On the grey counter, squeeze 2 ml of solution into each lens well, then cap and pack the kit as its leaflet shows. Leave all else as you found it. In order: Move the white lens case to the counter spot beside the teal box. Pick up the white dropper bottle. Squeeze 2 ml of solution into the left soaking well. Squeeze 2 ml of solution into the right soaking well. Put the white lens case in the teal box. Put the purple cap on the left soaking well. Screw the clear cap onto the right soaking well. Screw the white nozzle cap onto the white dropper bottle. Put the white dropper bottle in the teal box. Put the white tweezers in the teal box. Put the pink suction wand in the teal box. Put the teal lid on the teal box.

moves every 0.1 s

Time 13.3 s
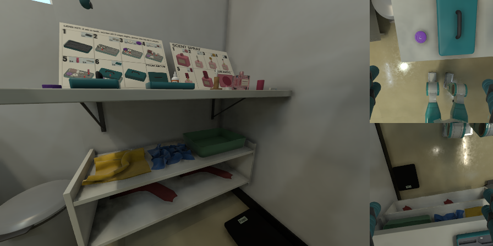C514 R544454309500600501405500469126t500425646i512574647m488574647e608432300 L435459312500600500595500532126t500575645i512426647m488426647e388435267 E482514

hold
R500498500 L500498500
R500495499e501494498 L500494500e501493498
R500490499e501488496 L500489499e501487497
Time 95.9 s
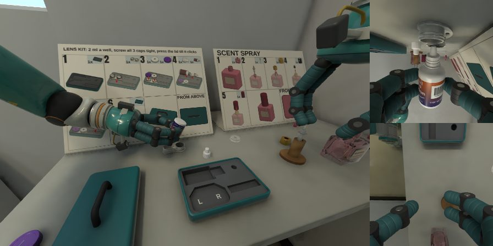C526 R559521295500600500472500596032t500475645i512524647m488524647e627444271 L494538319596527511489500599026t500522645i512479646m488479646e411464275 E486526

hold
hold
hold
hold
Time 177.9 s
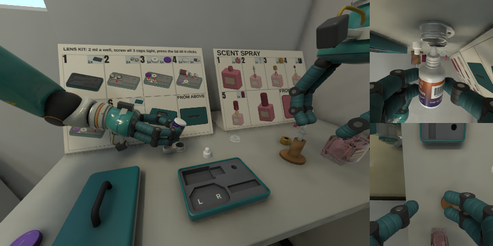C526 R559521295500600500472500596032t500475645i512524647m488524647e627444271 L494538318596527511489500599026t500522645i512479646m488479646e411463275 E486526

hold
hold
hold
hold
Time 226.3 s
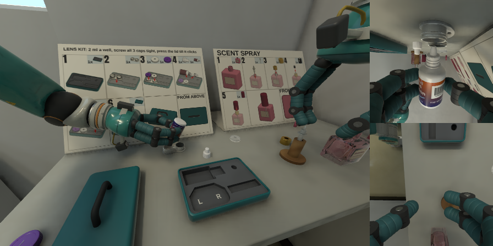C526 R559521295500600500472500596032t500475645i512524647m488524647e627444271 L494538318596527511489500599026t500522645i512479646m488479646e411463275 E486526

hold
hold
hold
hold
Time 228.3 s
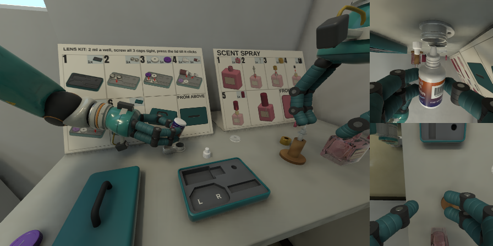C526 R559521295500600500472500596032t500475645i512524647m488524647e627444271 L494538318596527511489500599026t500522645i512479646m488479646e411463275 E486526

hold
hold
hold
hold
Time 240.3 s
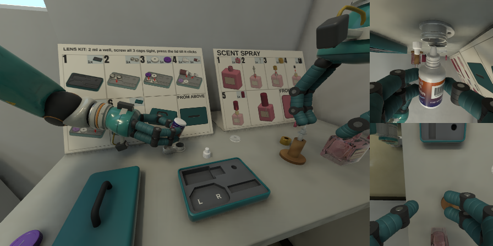C526 R559521295500600500472500596032t500475645i512524647m488524647e627444271 L494538318596527511489500599026t500522645i512479646m488479646e411463275 E486526

hold
hold
hold
hold
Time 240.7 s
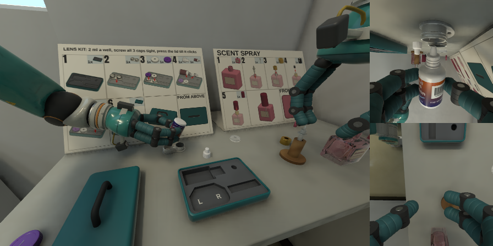C526 R559521295500600500472500596032t500475645i512524647m488524647e627444271 L494538318596527511489500599026t500522645i512479646m488479646e411463275 E486526

hold
hold
hold
hold
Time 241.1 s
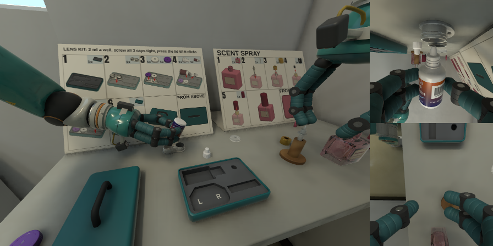C526 R559521295500600500472500596032t500475645i512524647m488524647e627444271 L494538318596527511489500599026t500522645i512479646m488479646e411463275 E486526

hold
hold
hold
hold
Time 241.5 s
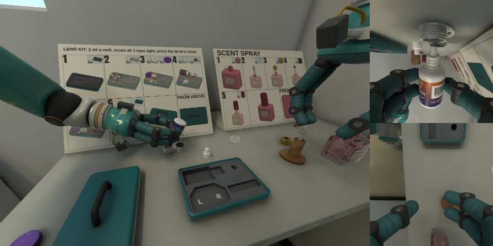C526 R559521295500600500472500596032t500475645i512524647m488524647e627444271 L494538318596527511489500599026t500522645i512479646m488479646e411463275 E486526

hold
hold
hold
hold
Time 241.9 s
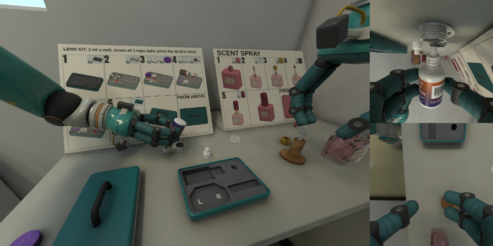C526 R559521295500600500472500596032t500475645i512524647m488524647e627444271 L494538318596527511489500599026t500522645i512479646m488479646e411463275 E486526

hold
hold
hold
hold
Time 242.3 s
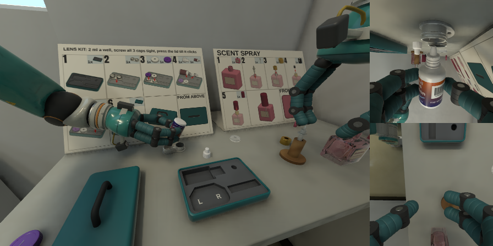C526 R559521295500600500472500596032t500475645i512524647m488524647e627444271 L494538318596527511489500599026t500522645i512479646m488479646e411463275 E486526

hold
hold
hold
hold
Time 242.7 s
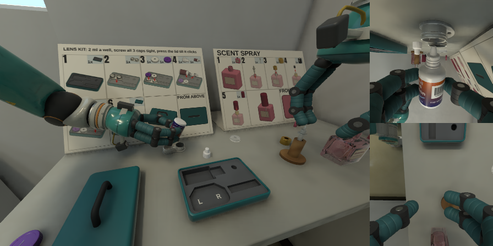C526 R559521295500600500472500596032t500475645i512524647m488524647e627444271 L494538318596527511489500599026t500522645i512479646m488479646e411463275 E486526

hold
hold
hold
hold
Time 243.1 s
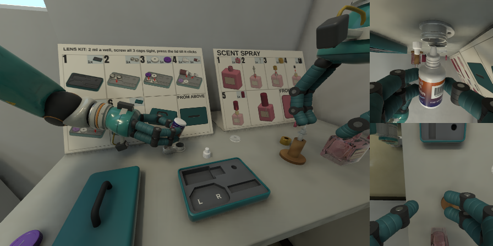C526 R559521295500600500472500596032t500475645i512524647m488524647e627444271 L494538318596527511489500599026t500522645i512479646m488479646e411463275 E486526

hold
hold
hold
hold
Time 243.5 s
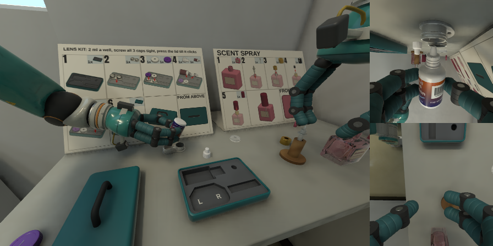C526 R559521295500600500472500596032t500475645i512524647m488524647e627444271 L494538318596527511489500599026t500522645i512479646m488479646e411463275 E486526

hold
hold
hold
hold
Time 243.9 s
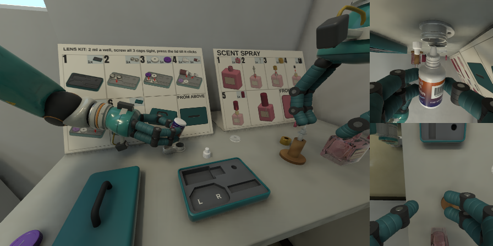C526 R559521295500600500472500596032t500475645i512524647m488524647e627444271 L494538318596527511489500599026t500522645i512479646m488479646e411463275 E486526

hold
hold
hold
hold
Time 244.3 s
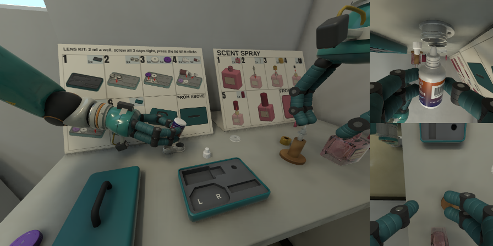C526 R559521295500600500472500596032t500475645i512524647m488524647e627444271 L494538318596527511489500599026t500522645i512479646m488479646e411463275 E486526

hold
hold
hold
hold
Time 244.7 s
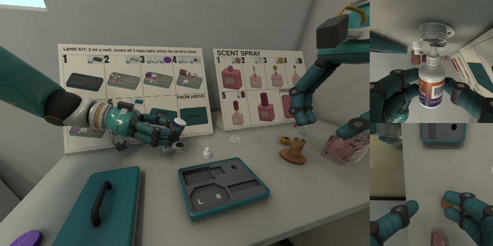C526 R559521295500600500472500596032t500475645i512524647m488524647e627444271 L494538318596527511489500599026t500522645i512479646m488479646e411463275 E486526

hold
hold
hold
hold
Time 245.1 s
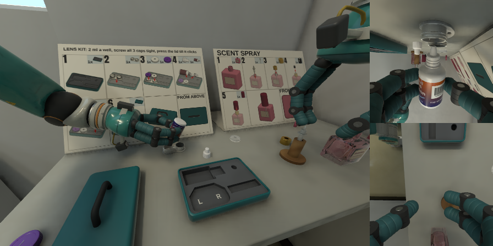C526 R559521295500600500472500596032t500475645i512524647m488524647e627444271 L494538318596527511489500599026t500522645i512479646m488479646e411463275 E486526

hold
hold
hold
hold
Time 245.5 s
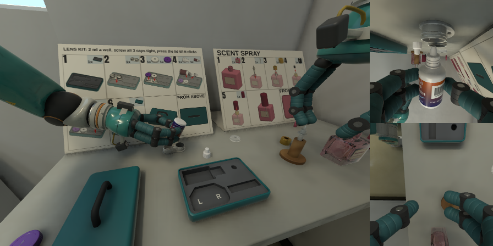C526 R559521295500600500472500596032t500475645i512524647m488524647e627444271 L494538318596527511489500599026t500522645i512479646m488479646e411463275 E486526

hold
hold
hold
hold
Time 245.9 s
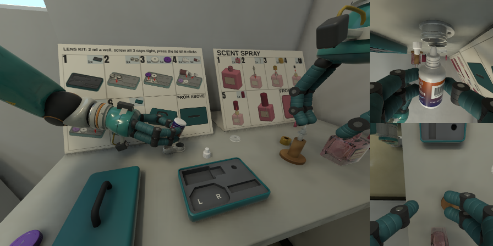C526 R559521295500600500472500596032t500475645i512524647m488524647e627444271 L494538318596527511489500599026t500522645i512479646m488479646e411463275 E486526

hold
hold
hold
hold
